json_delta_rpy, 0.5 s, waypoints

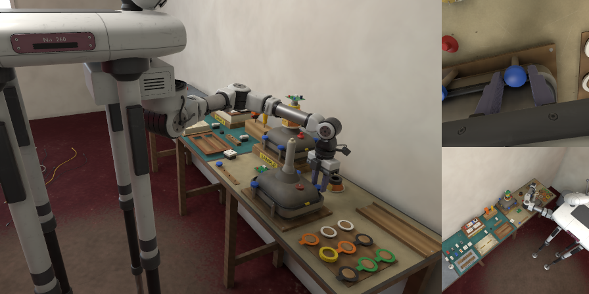R 743 -173 862, -1 -1 -100, 0 -100 1, 35. Base. Camera -27 -864 1470, 42 80 -43, 89 -46 2

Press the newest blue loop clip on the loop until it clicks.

{"arm": {"position": {"x": 0.0, "y": 0.1, "z": 1.1}, "grip": 0.40}, "base": {"forward": 0.1, "left": -0.1, "turn_left": 0.0}}
